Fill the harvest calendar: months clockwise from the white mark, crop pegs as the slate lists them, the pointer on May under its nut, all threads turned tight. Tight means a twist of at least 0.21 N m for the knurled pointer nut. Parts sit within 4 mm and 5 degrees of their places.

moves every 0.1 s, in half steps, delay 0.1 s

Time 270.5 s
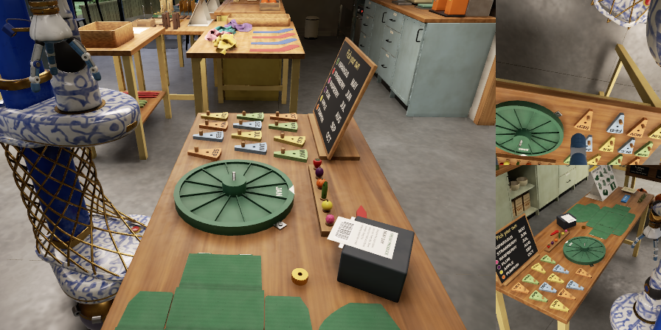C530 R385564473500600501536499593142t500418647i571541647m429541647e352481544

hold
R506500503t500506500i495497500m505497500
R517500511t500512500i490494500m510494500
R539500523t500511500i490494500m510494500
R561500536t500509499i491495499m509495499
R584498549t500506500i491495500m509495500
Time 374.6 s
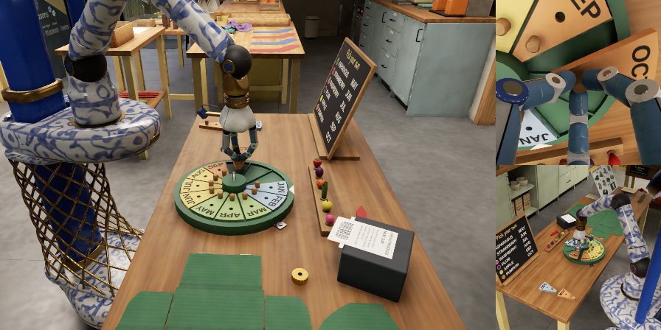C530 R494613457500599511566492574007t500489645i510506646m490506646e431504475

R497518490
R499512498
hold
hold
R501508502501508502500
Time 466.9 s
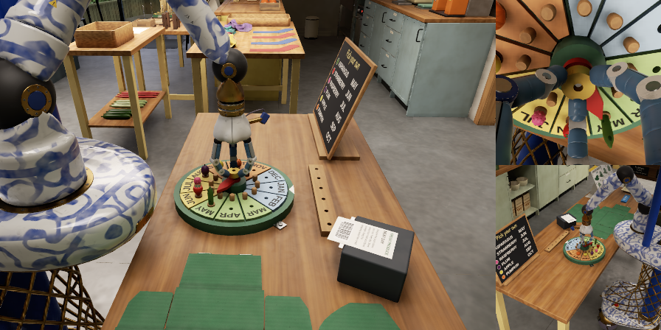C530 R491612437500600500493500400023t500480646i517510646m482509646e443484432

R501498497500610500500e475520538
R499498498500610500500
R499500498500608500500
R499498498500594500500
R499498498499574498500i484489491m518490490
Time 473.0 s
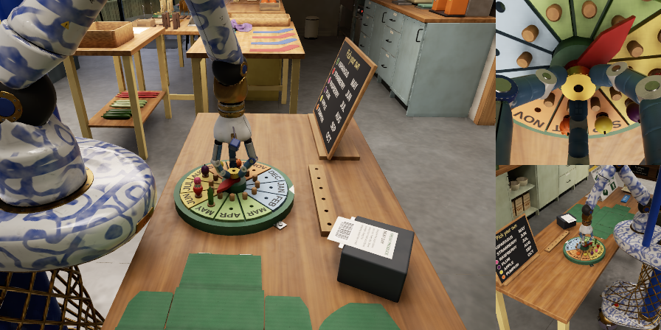C530 R491612437500600500414500551023t500480646i517509646m483510647e464482400

R500498500500610500500
R500498500500610500500
R501498502500610500500
R500498500501610502500
R502498499503610501500
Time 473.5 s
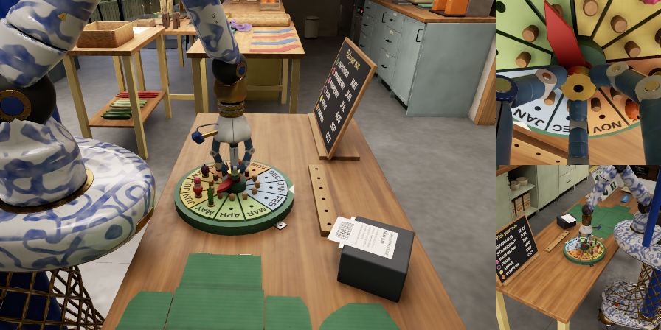C530 R491612437500600500501500600023t500480646i517509646m483510647e459480408

R502498499502610499500
R500498500500610500500e477500537
R500498500500610500500i481491489m518487489
R502498499500610500500
R502498499500610500500
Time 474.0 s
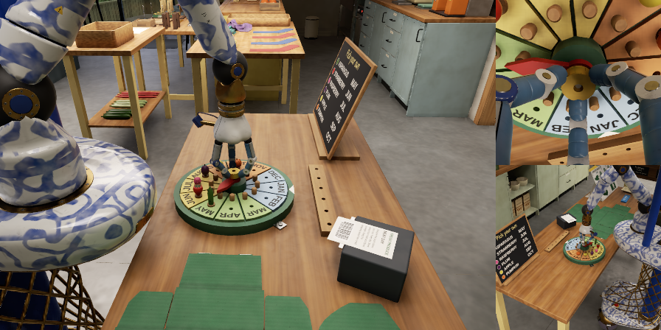C530 R491612437500600500586500550023t500480646i517509646m483510647e453480417

R502498499502610499500
R502498499502608499500
R499498498500610500500
R499498498500610500500
R499498498500610500500
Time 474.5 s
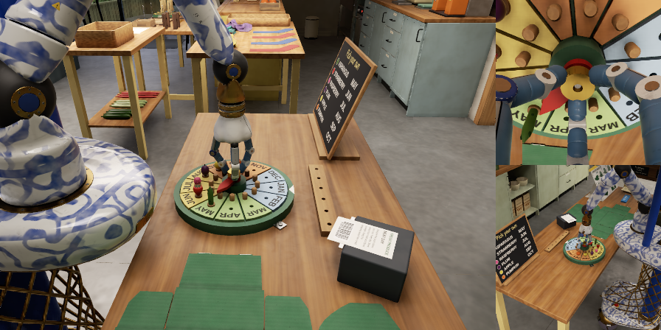C530 R492612437500600500587500451023t500480646i517509646m482509647e448481424

R499498498500610500500
R500498500500608500500
R499498498501610497500
R499498498501610497500e472516537
R500498500500610500500
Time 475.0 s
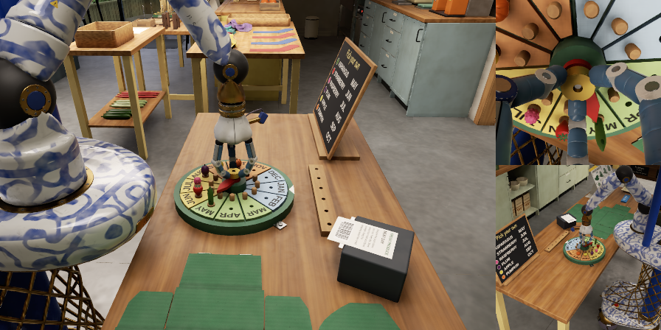C530 R492612437500600500503500400023t500480646i517510646m482509647e443484432

R500498500500610500500
R499498498500610500500
R499498498500608500500i483490490m518487489
R500498500500596500500
R500498500500574500500t500512495i487492493m514490492
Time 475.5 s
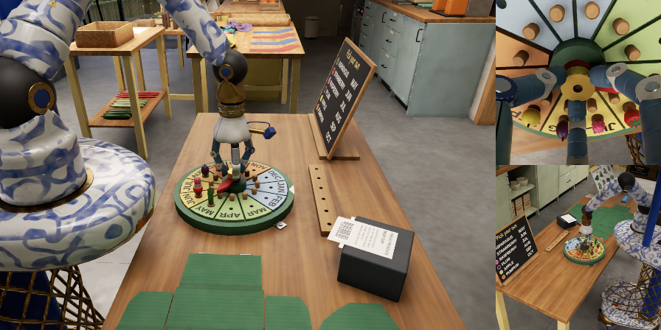C530 R492612437500600500416500446023t500480646i517510646m482509647e437489442

R500498500500540500500t500504499i495497498m505497498
R500498500500508500500t500499500i500501500m499500500
R500498500500494500500t500499500i501501500m499500500
R500498500500492500500t500498500i501501500m499500500
R500500500500492500500t500498499i502501499m499501499
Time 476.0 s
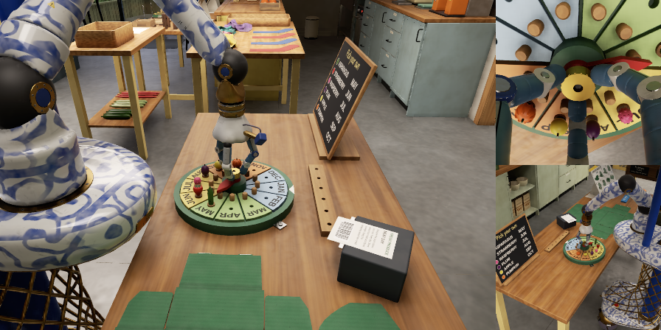C530 R492612437500600500403500475027t500478647i518511647m480510647e435491444

R499500498500488500500t500495499i505502499m495503499
R500500500500464500500t500495500i505502500
R500500500499436498500m497503500
R500500500500410500500e514486479
R499498498498392501500i501501500
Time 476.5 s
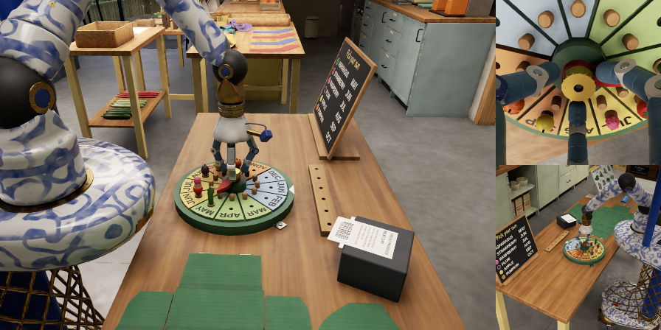C530 R492612437500600500414500449038t500473646i523513646m476513646e437489442

R501498497498386501500
R502498499500384500500
R500500500500384500500
R500500500500384500500
R500498500500384500500
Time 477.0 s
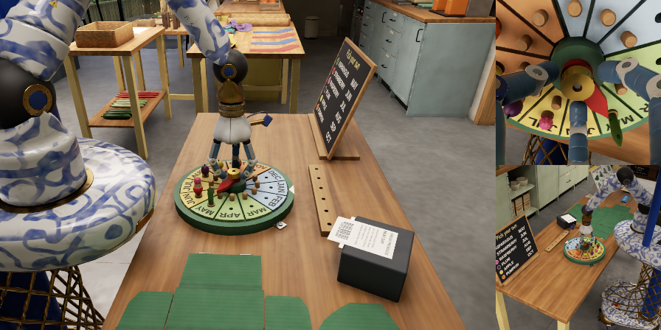C530 R492612437500600500501500400039t500473646i524514646m476514646e442485433

R500498500500384500500
R500500500500384500500
R500500500500384500500
R500498500500384500500
R500500500498386501500
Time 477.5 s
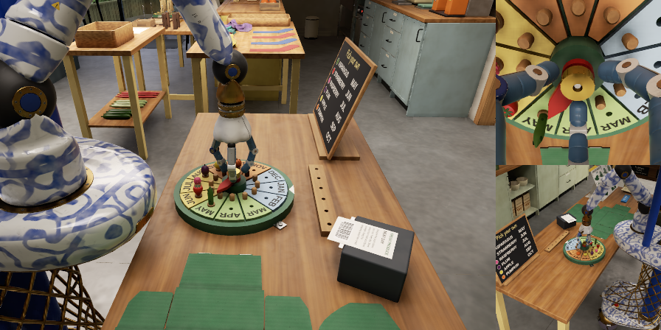C530 R492612437500600500590500456039t500473646i524514646m476514646e449481424

R500500500498386501500
R500500500500386500500e517496476
R500498500500384500500
R500500500500384500500
R500500500500384500500
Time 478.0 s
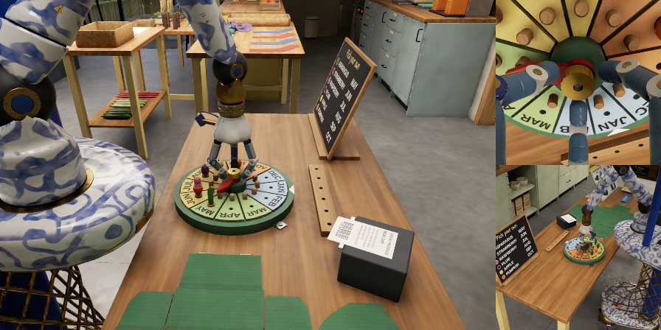C530 R491612437500600500581500559039t500473646i524514646m476514646e454480416

R499500498500384500500
R499500498499386498500
R500500500497386499500
R500500500498384501500
R500500500500384500500
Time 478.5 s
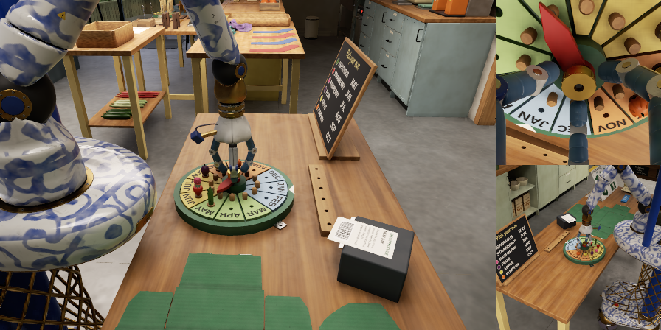C530 R492612437500600500485500599039t500473646i524514646m476514646e459480408

R500498500500384500500
R497500499500384500500
R500500500500384500500e517508473
R500500500499386498500t500502500i498499500m502499500
R498500501499384498500t500505500i496498500m504498500
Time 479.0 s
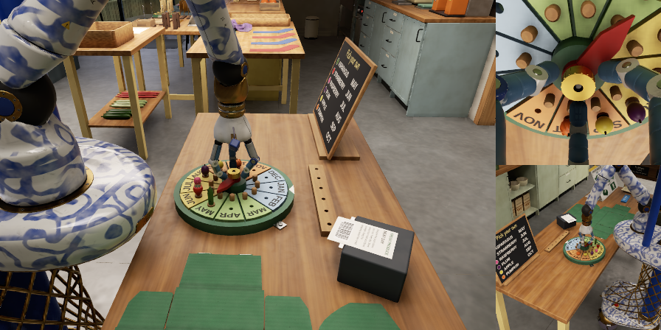C530 R492612437500600500405500533039t500473646i524514646m476514646e465482399

R499500498500388500500
R501500497500402500500t500505500i496498500m504498500
R500500500500422500500t500505500i496498500m504497500
R500500500500454500500t500505500i496498500m504497500
Rt500501500i500499500m501500500
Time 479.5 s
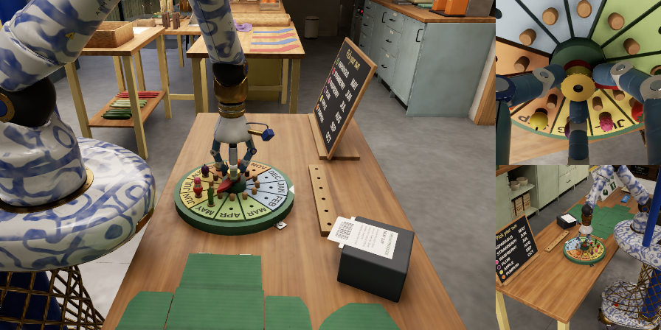C530 R492612437500600500418500442028t500479647i519512646m481511647e470486391

Rt500506497i493495496m508496496
Rt500510495i488492494m514493493
Rt500511495i487492494m514493493
Ri488493494
R499498498
Ri488493494
Rt500511495i487493494m514493493
Rt500512494i486492493m516492492
Rt500514493i484491491m517491490
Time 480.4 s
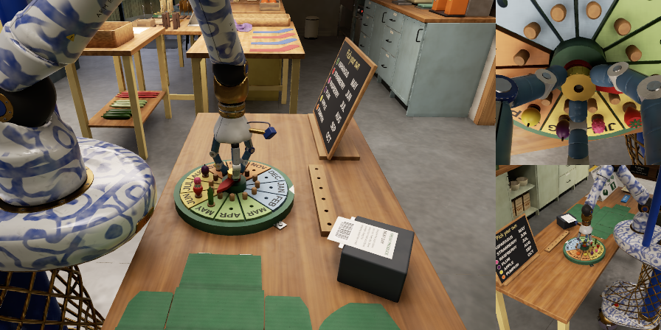C530 R492612437500600500423500437024t500480646i518510646m482510646e471486390

Ri483491491m518490490
R499498498500516500500t500514493
R499498498500544500500
R499496498500574500500
R499496498500596500500
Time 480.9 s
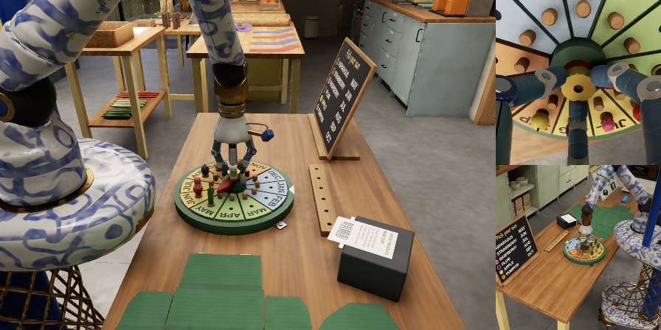C530 R492612437500600500411500455024t500480646i517510646m482510646e470485392

R499498498500608500500
R499496498500610500500
R499496498500610500500
R500498500502610499500
R500496500502610499500
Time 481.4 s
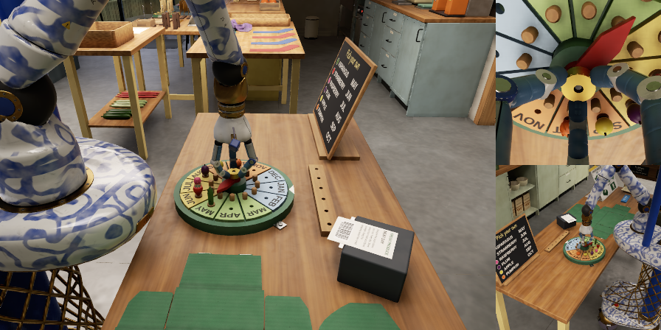C530 R492612437500600500414500551024t500481646i517510646m482510646e465482400

R500496500501610502500
R500496500501610502500e477494534
R500496500500610500500
R500496500500610500500
R502496499500610500500
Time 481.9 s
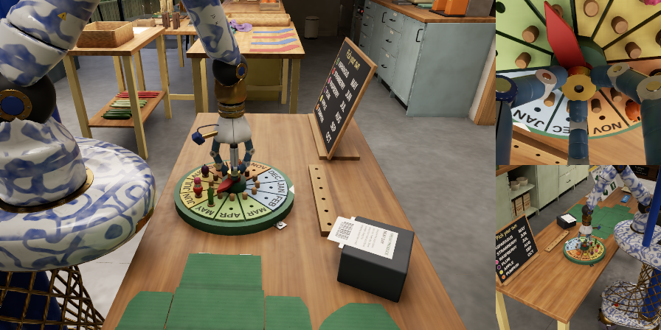C530 R491612437500600500500500600024t500481646i517510646m482510646e459480408

R502496499502610499500
R500496500502610499500
R502496499500610500500
R502496499500610500500
R502496499500610500500
